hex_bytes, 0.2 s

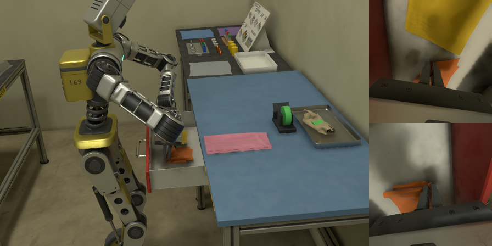R -130 919 1558, -14 98 11, -99 -14 -7, 7. L -107 922 1655, 10 99 -9, 99 -9 7, 6. Base. Camera 1713, -3 44 90, 100 6 0

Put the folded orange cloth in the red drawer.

800816815800800800EF7800800800800800800EF4800800800
